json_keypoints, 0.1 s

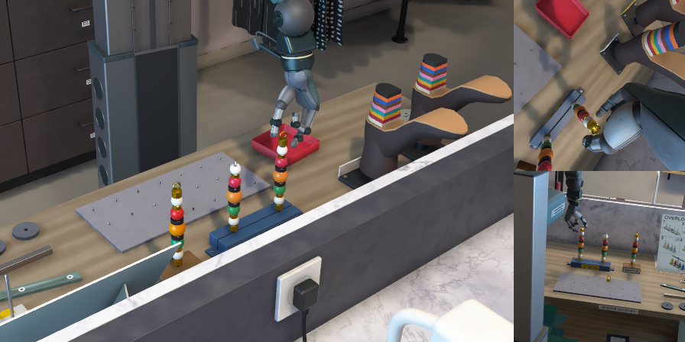R 629 -17 199, 26 -59 -76, 7 80 -60, 25, tips 15 19 124, 15 74 125, 7 44 74. Base. Camera 1838 -828 1048, -72 44 -54, 50 86 4
{"arm": {"points": [596.9, 54.1, 289.9, 627.1, -34.7, 211.9, 630.1, 0.8, 185.3], "thumb": [14.8, 19.4, 124.4], "index": [15.0, 74.1, 125.4], "middle": [6.6, 43.7, 73.8]}, "base": [0.0, 0.0, 0.000]}

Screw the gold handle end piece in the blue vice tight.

{"arm": {"points": [593.4, 47.8, 295.3, 635.8, -32.8, 214.1, 620.8, -0.8, 186.8], "thumb": [14.9, 19.5, 124.4], "index": [14.9, 74.0, 125.4], "middle": [6.6, 43.2, 73.6]}, "base": [-0.1, 0.0, 0.000]}
